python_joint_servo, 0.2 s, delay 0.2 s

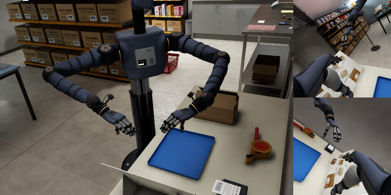R joints 65 80 -87 119 67 -14 9, 497 -248 1043, 29 24 -93, 72 58 38, 96, tips 15 -12 123, 21 105 124, 4 106 126, -13 107 122, -28 104 103. L joints 81 28 -101 76 -26 36 97, 573 -28 1041, 3 -45 -89, -6 89 -45, 96, tips 15 12 123, 21 -106 124, 4 -107 125, -13 -107 122, -28 -104 102. Torso joints 810. Base. Camera 1479 -385 1786, -84 23 -49, 31 95 -9
right.servo_j([1.139, 1.399, -1.526, 2.084, 1.163, -0.251, 0.166])
right.gripper.move(0.096)
right.move_thumb(0.015, -0.012, 0.123)
right.move_index(0.021, 0.105, 0.124)
right.move_middle(0.004, 0.106, 0.126)
right.move_ring(-0.013, 0.107, 0.122)
right.move_little(-0.028, 0.104, 0.103)
left.servo_j([1.409, 0.494, -1.762, 1.320, -0.445, 0.627, 1.699])
left.gripper.move(0.096)
left.move_thumb(0.015, 0.012, 0.123)
left.move_index(0.021, -0.106, 0.124)
left.move_middle(0.004, -0.107, 0.125)
left.move_ring(-0.013, -0.107, 0.122)
left.move_little(-0.028, -0.104, 0.102)
torso.move(0.810)
base.move(0.000, 0.000, 0.000)

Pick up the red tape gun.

right.servo_j([1.136, 1.399, -1.522, 2.089, 1.148, -0.255, 0.180])
right.move_index(0.021, 0.105, 0.125)
right.move_middle(0.005, 0.105, 0.126)
right.move_little(-0.028, 0.105, 0.102)
left.servo_j([1.409, 0.500, -1.760, 1.322, -0.445, 0.629, 1.696])
left.move_index(0.021, -0.105, 0.124)
left.move_little(-0.028, -0.104, 0.103)
base.move(0.006, 0.000, 0.182)
